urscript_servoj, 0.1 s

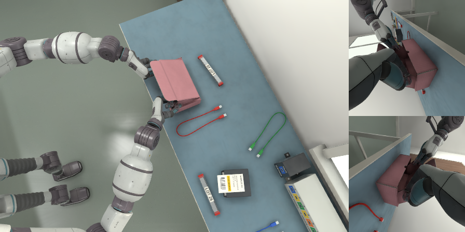R joints 64 25 -51 95 36 -33 -62, 854 57 908, 89 6 -45, -6 100 1, 0, tips 22 48 152, 25 66 153, 9 56 78. L joints 48 43 -26 98 69 -34 -94, 841 263 906, 89 5 -45, -6 100 0, 0, tips 23 -47 152, 25 -65 154, 9 -56 78. Torso joints 476. Base. Camera 701 -287 2123, 9 23 -97, 94 -35 1
servoj([1.1145, 0.4287, -0.8977, 1.6509, 0.6262, -0.5777, -1.0831]) # right
rq_move(255) # right
set_thumb([0.022, 0.048, 0.152]) # right
set_index([0.025, 0.066, 0.153]) # right
set_middle([0.009, 0.056, 0.078]) # right
servoj([0.8338, 0.7587, -0.4618, 1.7154, 1.1988, -0.5914, -1.6339]) # left
rq_move(255) # left
set_thumb([0.023, -0.047, 0.152]) # left
set_index([0.025, -0.065, 0.154]) # left
set_middle([0.009, -0.056, 0.078]) # left
set_torso([0.476])
set_base([0.000, 0.000, 0.0000])

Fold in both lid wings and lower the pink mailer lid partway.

servoj([1.1159, 0.4286, -0.8985, 1.6497, 0.6267, -0.5794, -1.0838]) # right
set_thumb([0.023, 0.054, 0.150]) # right
set_index([0.026, 0.061, 0.151]) # right
servoj([0.8349, 0.7582, -0.4627, 1.7150, 1.1974, -0.5938, -1.6318]) # left
set_thumb([0.022, -0.059, 0.148]) # left
set_index([0.027, -0.052, 0.149]) # left
set_middle([0.009, -0.055, 0.079]) # left
set_base([0.000, 0.000, 0.0001])
